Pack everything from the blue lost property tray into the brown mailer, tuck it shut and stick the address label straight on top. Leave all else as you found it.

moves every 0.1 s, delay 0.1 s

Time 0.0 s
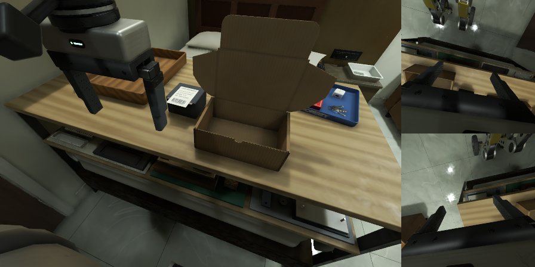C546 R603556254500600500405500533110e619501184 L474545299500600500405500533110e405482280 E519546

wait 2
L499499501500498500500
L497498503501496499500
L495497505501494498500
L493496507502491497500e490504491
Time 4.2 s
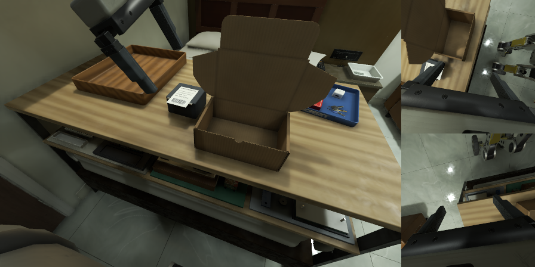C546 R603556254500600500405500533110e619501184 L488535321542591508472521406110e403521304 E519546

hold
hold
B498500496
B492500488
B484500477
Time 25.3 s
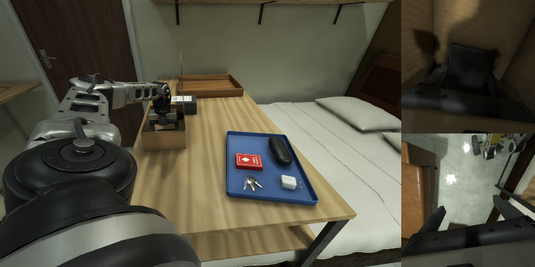C534 R599561185500600500445500584110e568506120 L464612405500600500599500511087e441539339 E557534

hold
hold
hold
L501493500
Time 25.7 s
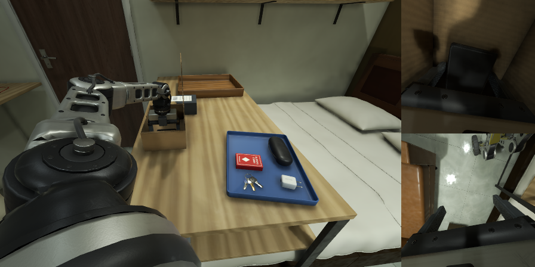C534 R599561185500600500445500584110e568506120 L464613405499600500599501511100e441539339 E557534

L500471500
L500451499
L500445495
L500453488500502500505
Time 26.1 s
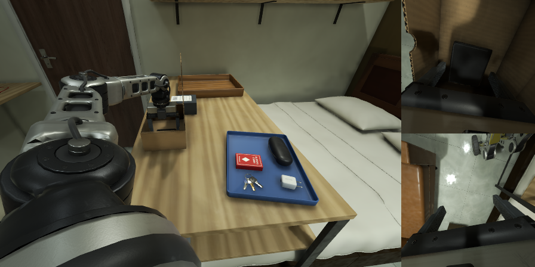C534 R599561185500600500445500584110e568506120 L464602404500600500599500511100e438537338 E557534

L499466475500504500500
L498479460501505500504e465495476
L498490447501506500500e460496467
L498498439501506499500e460497462
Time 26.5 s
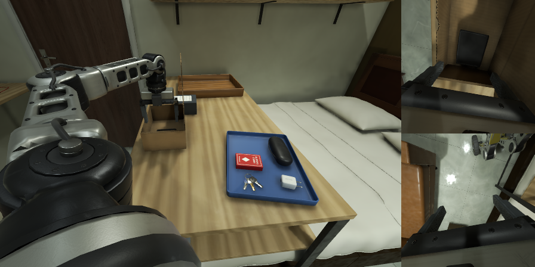C534 R599561185500600500445500584110e568506120 L464586394500600501600500506109e428533331 E557534

L499501437501504499500e464496460
L503501439501503499500e471497463
L511501445502505500500e481497472
L524501453502508500500e491498486
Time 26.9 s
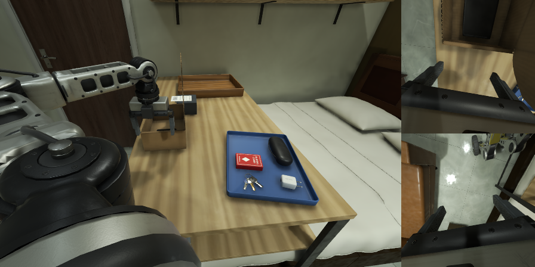C534 R599561185500600500445500584110e568506120 L464585369500600505600500500109e413532315 E557534

L539501464503511501500e505501507
L551500474503513501500e515503524
L557501482503513500500
L558501490504510500500
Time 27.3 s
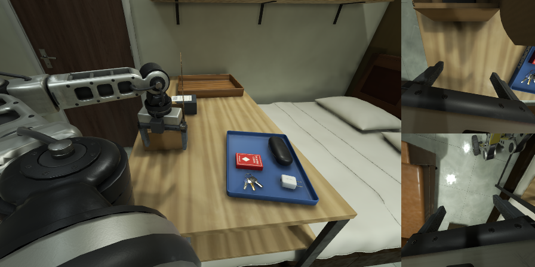C534 R599561185500600500445500584110e568506120 L478585353500599510599502485109e414532316 E557534

L557500502505505499500
L556500514505501498500
L555501524505496498500
L555502526506494498500
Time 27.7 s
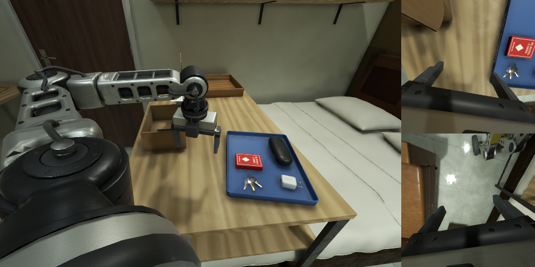C534 R599561185500600500445500584110e568506120 L502586353502599517597502477109e430534333 E557534

L557503522507494498500
L559505517507495497500
L560507511507496497500e555507515
L556511506507496498500e552506510
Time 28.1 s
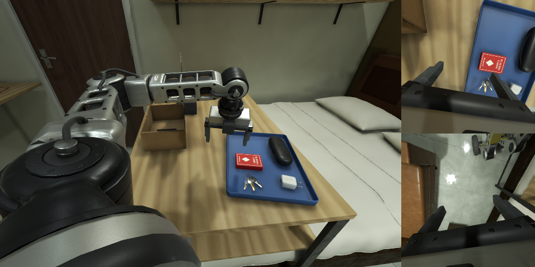C534 R599561185500600500445500584110e568506120 L527587363503597526599501485109e454538344 E557534

L542516503506497499500e540507505
L526519502504499499500e525506502
L512514502
L505506501501500499500
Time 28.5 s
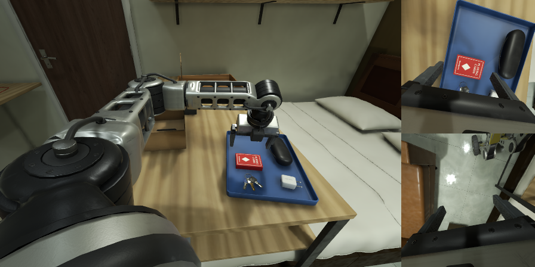C534 R599561185500600500445500584110e568506120 L545593364503594533599501489109e471540347 E557534

L502502500
hold
hold
hold
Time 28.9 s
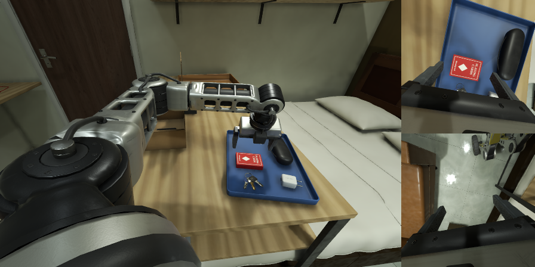C534 R599560185500600500445500584110e568506120 L547594364504594534599500489109e473541347 E557534

L499516500
L499531500500501500500
L499534500500502500500
L500526499
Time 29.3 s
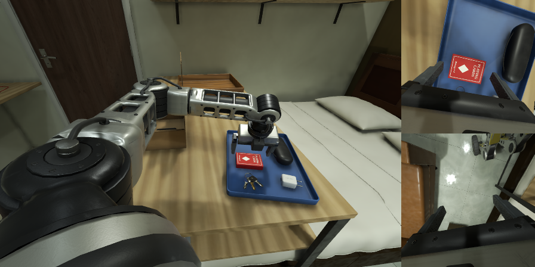C534 R599560185500600500445500584110e568506120 L546602364504594534599500488109e473543347 E557534

L500522499
L500519500500500500460
L499511500500500500460
L500503500500500500462
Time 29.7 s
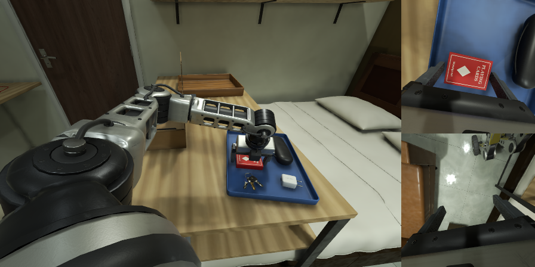C534 R599560185500600500445500584110e568506120 L546611364504594534599500487092e473546346 E557534

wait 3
L500500500
L500495500
L500486500
L500465501
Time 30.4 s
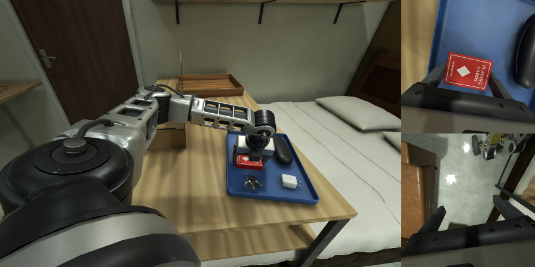C534 R599560185500600500445500584110e568506120 L546611364504594534599501487091e473546346 E557534

L500451500
L500464500
L500487500
hold
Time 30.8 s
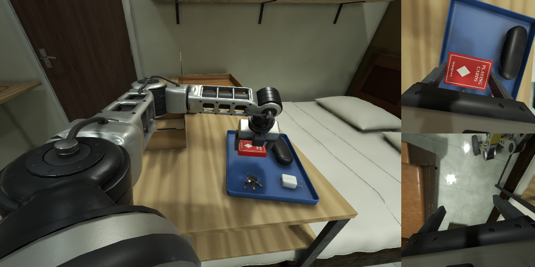C534 R599560185500600500445500584110e568506120 L546595364504594534599500487091e472542347 E557534

hold
L476494492498499500500
L453489485495498500500
L441487482494497500500e444487491
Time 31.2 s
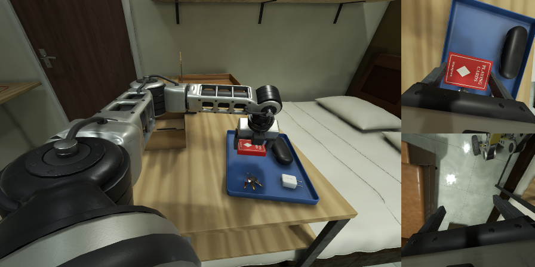C534 R599560185500600500445500584110e568506120 L543595363504594533599500488091e468541347 E557534

L442487481494497500500
L443487481495497501500
L442488482495498501500
L441488484496498501500
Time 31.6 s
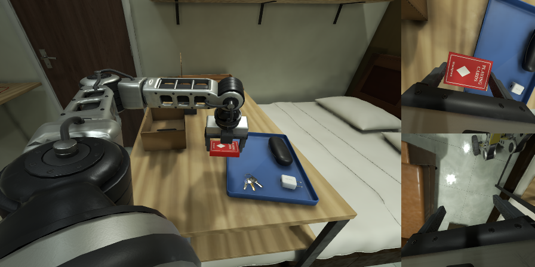C534 R599561185500600500445500584110e568506120 L519590355503597526600499492091e445537341 E557534

L441489487496497501500
L442491494497497501500
L443494502498497501500e456494456
L443497511498497501500e463496456
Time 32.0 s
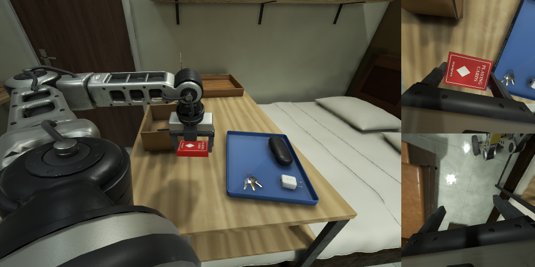C534 R599561185500600500445500584110e568506120 L494585350502598521600499496091e422532326 E557534

L445499519e471498460
L451499527500498501500e481499471
L460499534501497501500
L472500542501497501500
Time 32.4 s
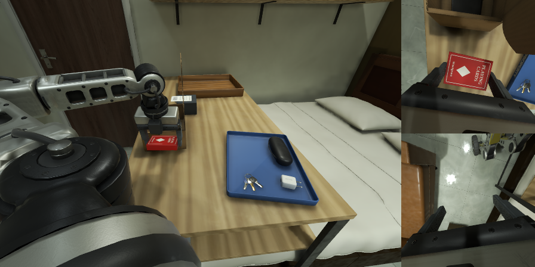C534 R599561185500600500445500584110e569506120 L471585358500598519600500499091e410532310 E557534

L481500549502497501500
L490499556503497500500
L496499560503497500500e522507532
L500499562504497501500
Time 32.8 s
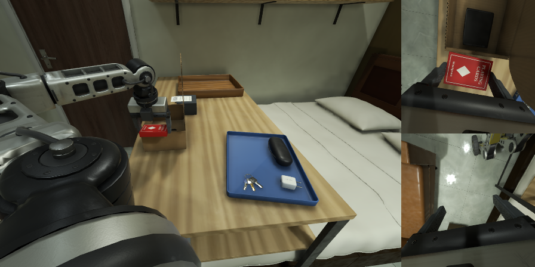C534 R599562185500600500445500584110e569507120 L462585378499598521600500503091e413531314 E557534

L501499563505497501500
L500499563506498501500
L500499563506498500500
L501501561506497500500
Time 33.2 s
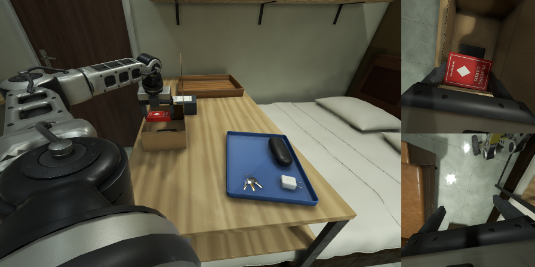C534 R599562185500600500445500584110e568507120 L461585404497597526600501507091e425534328 E557534

L501504556506497500500
L501513543505498501500
L501523530504499501500
L502534516
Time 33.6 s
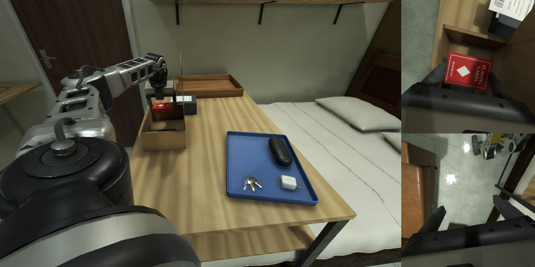C534 R599562185500600500445500584110e568507120 L461587427497595532599500511091e442536340 E557534

L502541506
L502541501
L502537500
L501529499
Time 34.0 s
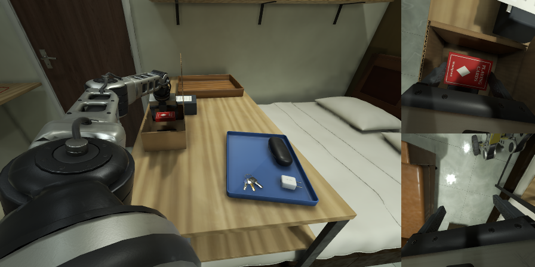C534 R599562185500600500445500584110e569507120 L461603431496594534599500511091e449541342 E557534

L501521499
L500511500
hold
hold
